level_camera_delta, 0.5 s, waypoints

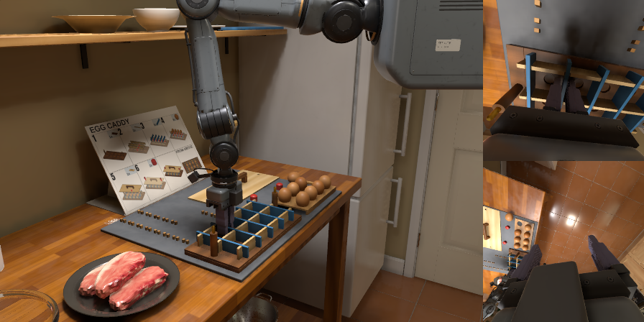R 533 116 1410, 0 100 0, 100 0 -6, 94. L -47 507 1015, 0 100 0, 55 0 84, 14. Base. Camera 559, 0 30 95, 100 1 0

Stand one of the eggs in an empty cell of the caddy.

L508436534505508503540 B500500500
